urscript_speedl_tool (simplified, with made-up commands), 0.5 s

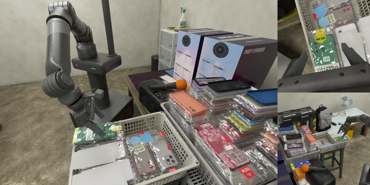R -162 400 401, 44 89 10, 25 -1 -97, 96. Camera 715, -1 53 85, 100 3 0

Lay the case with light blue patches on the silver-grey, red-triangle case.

speedl(in_tool([0.169, 0.026, 0.122, 0.03, -0.43, -0.06]), a=5)
rq_move(39)
